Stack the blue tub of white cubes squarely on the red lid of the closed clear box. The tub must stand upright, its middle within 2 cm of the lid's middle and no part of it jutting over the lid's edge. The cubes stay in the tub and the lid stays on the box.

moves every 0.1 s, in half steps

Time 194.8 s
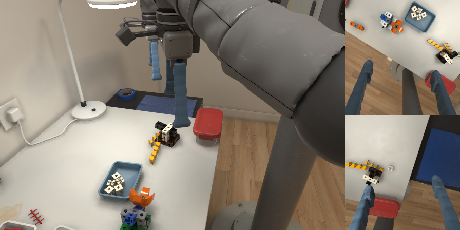C533 R483586459500600500485500599124e524523531 L501569366500600500485500599124e537526294

L500500500500500500490
L496504500500494500500
L490510502498486502500e498494502
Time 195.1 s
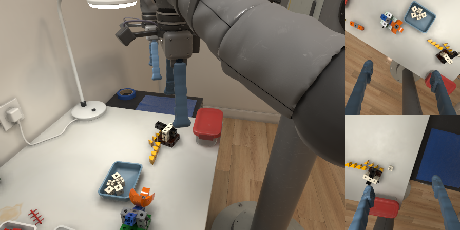C533 R483586459500600500485500599124e524523531 L501569366500600500484500599124e537526294

L480522505498474502500e492498506
L468536507496464504500
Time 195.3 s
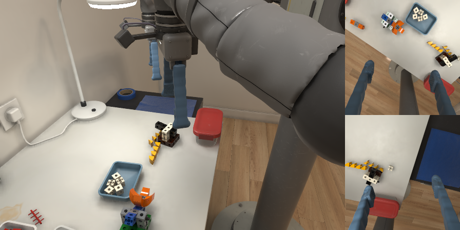C533 R483586459500600500485500599124e524523531 L499571366499600499478501598114e537526294

L454552510496458504500
L443566514494454506500
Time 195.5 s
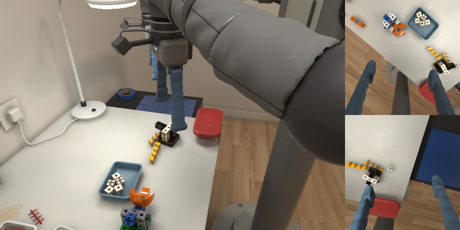C533 R483586459500600500485500599124e524523531 L496574367499600498467501594114e535527296

L435576517494454506500
L431580517494452506500
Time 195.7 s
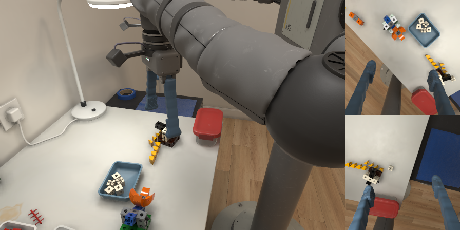C533 R483586459500600500485500599124e524523531 L491580368498600496454503589114e533530299

L429584517496452506500e472538543
L429586517496452506500e472534545
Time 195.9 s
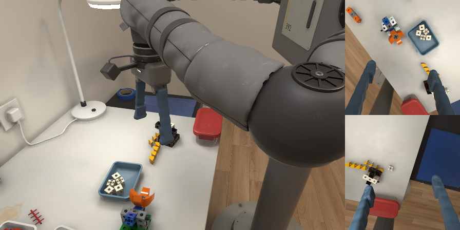C533 R483586459500600500485500599124e524523531 L486585369497600494445503584114e530534303

L429586517494454508500e470526547
L429586517494454508500e470528551
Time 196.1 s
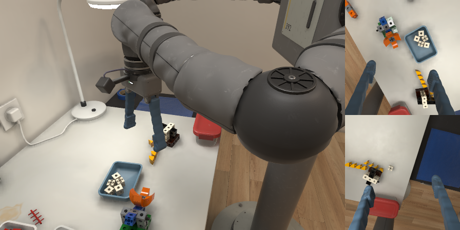C533 R483586459500600500485500599124e524523531 L479594371497600492432504573114e527536307

L431588517494454508500e470524553
L433588517496454506500e472526555
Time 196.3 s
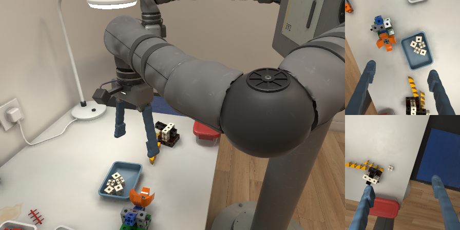C533 R483586459500600500485500599124e524523531 L473602372496599490423504563114e525538311

L439586514496454506500e472522555
L445580514496454508500e476522555
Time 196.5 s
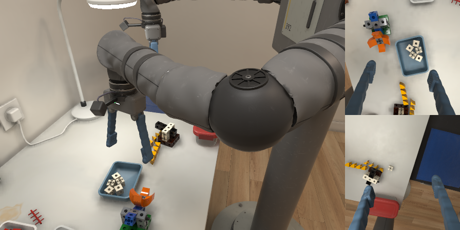C533 R483586459500600500485500599124e524523531 L469607373497599488417504555114e522540316

L454570512494454508500e478516551
L462558509494454508500e482518545
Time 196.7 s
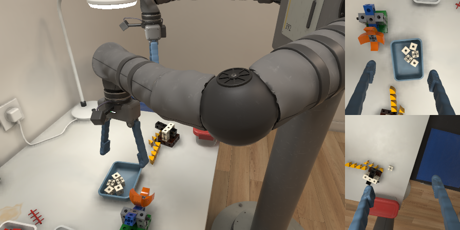C533 R483586459500600500485500599124e524523531 L464615375497599486408503540114e520542321

L472544505496458506500e487514537
L482532503496466506500e491510526
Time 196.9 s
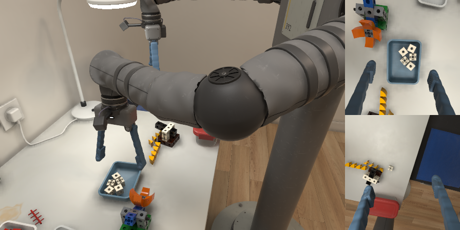C533 R483586459500600500485500599124e524523531 L461619375497599484404502528114e519543325

L490520502498478504500e495504516
hold
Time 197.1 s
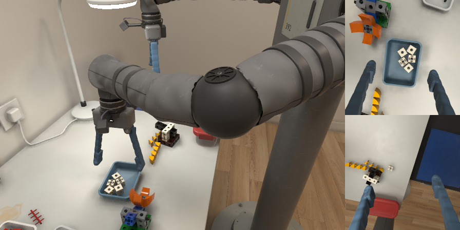C533 R483586459500600500485500599124e524523531 L460621375497599483402501521114e518544327

hold
hold
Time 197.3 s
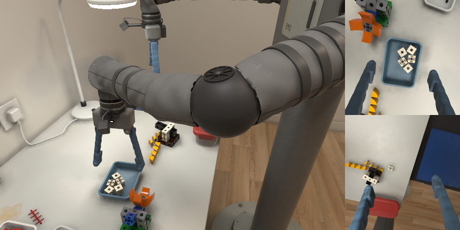C533 R483586459500600500485500599124e524523531 L460622376497598483402500518114e518544327

L500502500
L500510496
L502522490
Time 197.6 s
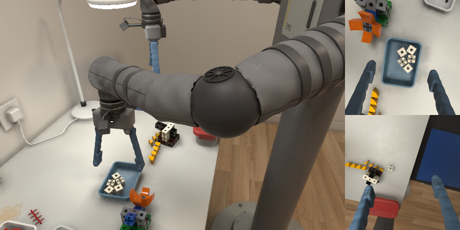C533 R483586459500600500485500599124e524523531 L460622375497598483402500518114e518544327

L503542484
L505556482
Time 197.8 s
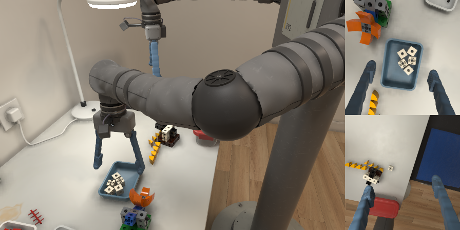C533 R483586459500600500485500599124e524523531 L460625374497598483402500518114e519545326

L503562484
L504556490
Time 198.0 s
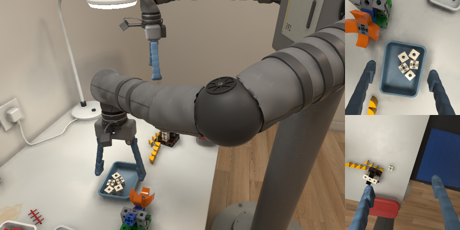C533 R483586459500600500485500599124e524523531 L460629373497598483402500518114e520548326

L500542496
L500528500
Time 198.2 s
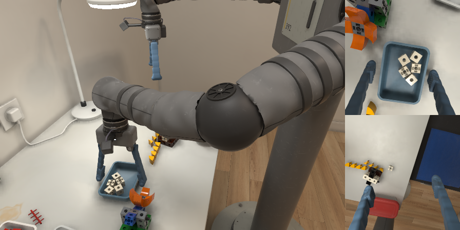C533 R483586459500600500485500599124e524523531 L460634372497598483402501518114e520550327

L500516500
hold
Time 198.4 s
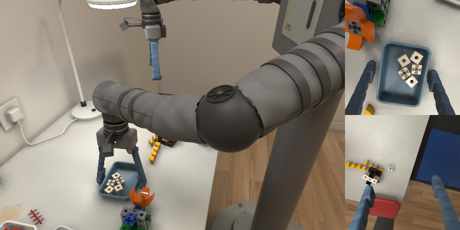C533 R483586459500600500485500599124e524523531 L460636372497598483402500518114e520551327

hold
L500500500500500500469
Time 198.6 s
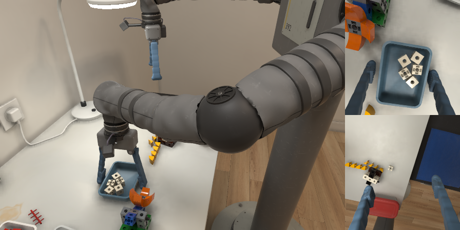C533 R483586459500600500485500599124e524523531 L460636372497598483402500518114e520551327

hold
hold
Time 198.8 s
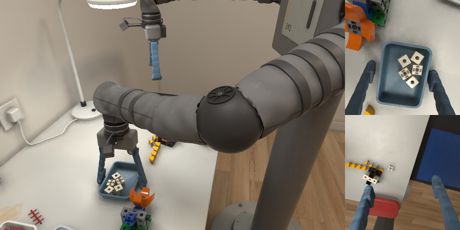C533 R483586459500600500485500599124e524523531 L460636372497598483402500518114e520551327

hold
hold
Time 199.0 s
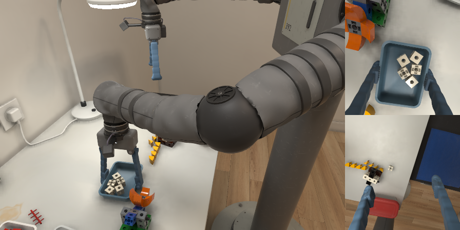C533 R483586459500600500485500599124e524523531 L460636372497598483402500518090e520551327

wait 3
L500490500
L500478500
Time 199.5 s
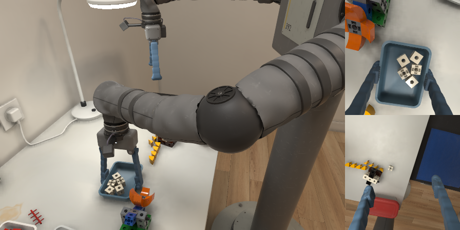C533 R483586459500600500485500599124e524523531 L460636372497598483402500518090e520551327

L506456506
L514438511
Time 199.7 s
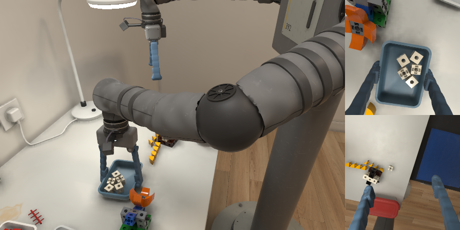C533 R483586459500600500485500599124e524523531 L461633372497598483402500518090e520549326

L527416523
L541404534e493456482
